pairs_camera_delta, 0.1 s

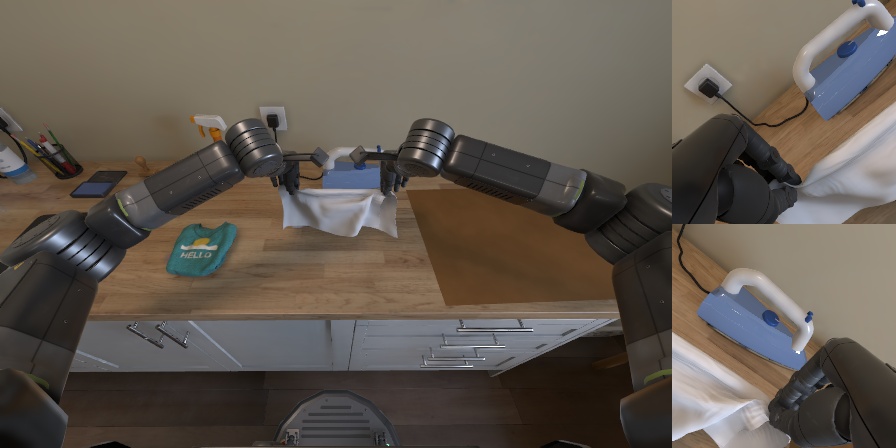R 121 -86 612, -1 59 81, -3 -81 59, 0, tips 14 42 124, 19 49 125, 4 52 126, -12 47 122, -28 49 110. L -105 -86 618, 1 60 80, -8 80 -59, 0, tips 12 -41 124, 22 -50 126, 4 -52 125, -12 -47 122, -28 -49 109. Base. Head 0 48. Camera 1480, 0 -67 -74

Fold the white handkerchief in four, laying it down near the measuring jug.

R: position x=+1 y=+4 z=-5 rotation rx=+0.0 ry=+0.1 rz=+0.0 thumb thumb_x=+4 thumb_y=+23 thumb_z=-10 index index_x=+1 index_y=-12 index_z=-5 middle middle_x=+1 middle_y=-7 middle_z=-4 little little_x=+0 little_y=+0 little_z=+0 | L: position x=+0 y=+4 z=-5 thumb thumb_x=+5 thumb_y=-20 thumb_z=-9 index index_x=-2 index_y=+13 index_z=-6 middle middle_x=+1 middle_y=+6 middle_z=-3 ring ring_x=+0 ring_y=+0 ring_z=+0 little little_x=+0 little_y=-1 little_z=+0 | head pan=-0.2 tilt=-0.1
